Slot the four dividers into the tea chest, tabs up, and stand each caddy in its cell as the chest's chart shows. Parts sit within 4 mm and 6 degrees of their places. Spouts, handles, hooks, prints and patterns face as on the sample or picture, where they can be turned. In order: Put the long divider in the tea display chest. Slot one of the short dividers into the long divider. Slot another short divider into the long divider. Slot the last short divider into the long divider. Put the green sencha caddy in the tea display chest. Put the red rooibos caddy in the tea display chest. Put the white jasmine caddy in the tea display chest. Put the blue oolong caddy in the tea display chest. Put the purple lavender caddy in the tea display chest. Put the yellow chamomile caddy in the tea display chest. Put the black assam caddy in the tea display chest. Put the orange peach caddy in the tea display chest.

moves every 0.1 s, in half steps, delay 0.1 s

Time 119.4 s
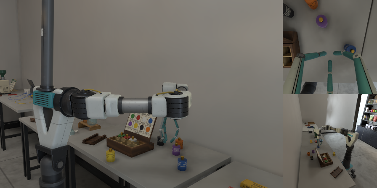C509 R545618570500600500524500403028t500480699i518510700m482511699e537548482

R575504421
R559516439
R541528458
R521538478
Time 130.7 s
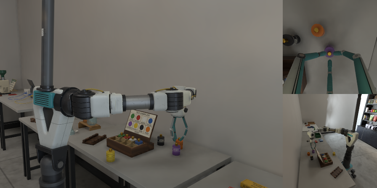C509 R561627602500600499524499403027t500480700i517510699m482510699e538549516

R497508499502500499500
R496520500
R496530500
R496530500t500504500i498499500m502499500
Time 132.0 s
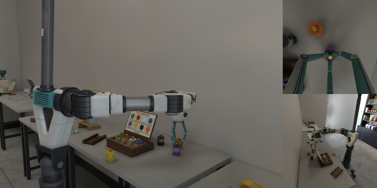C509 R561634602500600500524500403013t500489699i512506699m488507699e538552516

R488454499t500516494
R467440495m521488491
R441436491
R413436486
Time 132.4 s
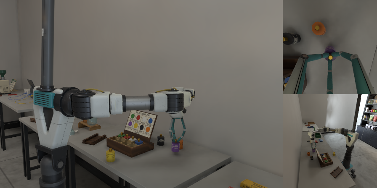C509 R558627602501600500524500403011t500491698i511506699m488507699e538550515

R391438486
R378442490
R373448494e499480498
R371452504e497474512
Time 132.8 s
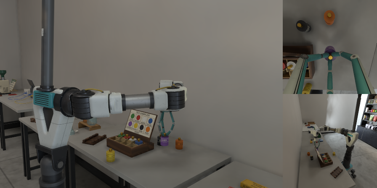C509 R539616600501600501524501403011t500491698i511506699m488507699e538546510

R371458515
R370462528
R373470538
R376478550
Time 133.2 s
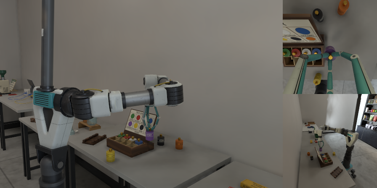C509 R516609603501600501524500403011t500491698i511506699m488507699e537541516

R377484558
R379488562
R380490565t500514495i479489491m522488491e464490597
R381494567e457490597
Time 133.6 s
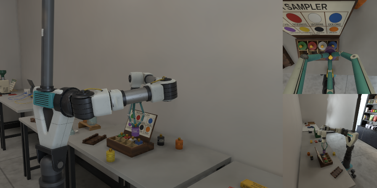C509 R494607614501600500524500403011t500491698i511506699m488507699e533539532

R381496567501500502500e452490595
R385500566
R393504560
R411516550
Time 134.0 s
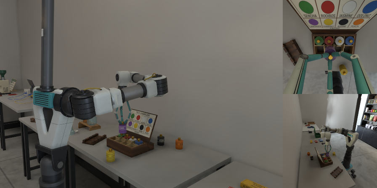C509 R473607626500600500524500403011t500491699i511506699m488507699e524536551

R434526538
R461534521
R482536508
R496528500
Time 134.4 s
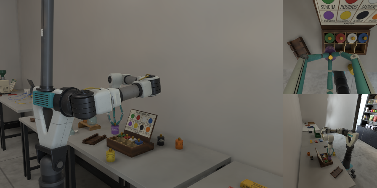C509 R462612633500600500524500403011t500491699i511506699m488507699e516538562

hold
hold
hold
R496502502499500498500
R496510506
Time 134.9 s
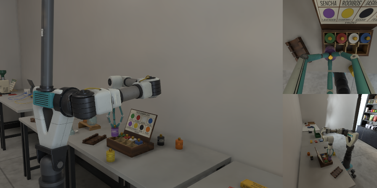C509 R462615633500600501524501403011t500491699i511506699m488507699e516540562

R495518504
R495522504
R498528501
R497534499i478489490m522489490
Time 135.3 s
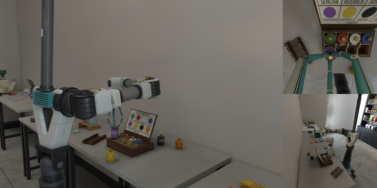C509 R462618633500600500524500403011t500491699i511506699m488507699e516542563

R497538499
R497540499
R497538499
R497536499
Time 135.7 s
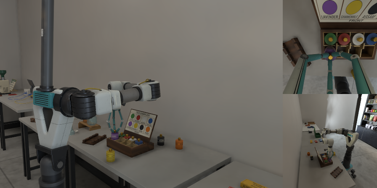C509 R462625633500600500524500403011t500491699i511506699m488507699e516545563

R497526499
R497520499t500510497i483492493m517492493
R498510501t500503499i494497498m506497498
R498504501t500499500i501500500m499500500
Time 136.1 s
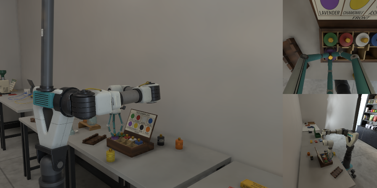C509 R462630633500600500524500403011t500490699i511506699m488507699e516548564

R497500499t500499500i501501500m499501500
R497500499t500499500i501501500m499501500
Rt500498500i502501500m498501500
Rt500493500i505503500m495503500
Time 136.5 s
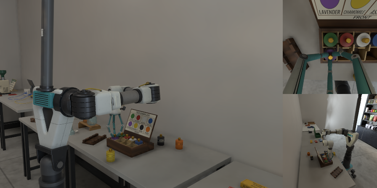C509 R462631633500600500524500403016t500488699i513507699m486508699e516549564

Rt500492500
Ri503502500m498501500
hold
hold
